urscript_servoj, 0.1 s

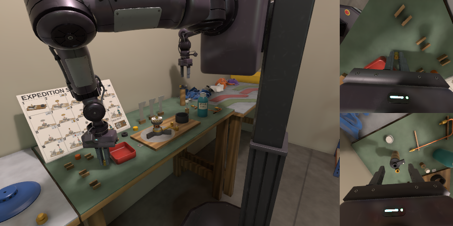R joints 114 66 -125 85 -77 10 43, 483 -457 222, 0 0 -100, -90 44 0, 62. L joints 83 64 -121 99 -53 -8 65, 400 353 34, 0 0 -100, 84 54 0, 12. Torso joints 838. Base. Camera -113 674 434, 51 -78 -36, -84 -54 -4
servoj([1.9880, 1.1561, -2.1898, 1.4762, -1.3523, 0.1823, 0.7462]) # right
rq_move(111) # right
servoj([1.4507, 1.1237, -2.1200, 1.7250, -0.9250, -0.1473, 1.1395]) # left
rq_move(227) # left
set_torso([0.838])
set_base([0.000, 0.000, 0.0000])

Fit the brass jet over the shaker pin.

servoj([1.9874, 1.1552, -2.1900, 1.4743, -1.3517, 0.1831, 0.7453]) # right
servoj([1.4891, 1.1138, -2.0666, 1.8309, -1.0246, -0.1755, 1.2895]) # left
rq_move(255) # left
set_base([0.000, 0.000, -0.0004])
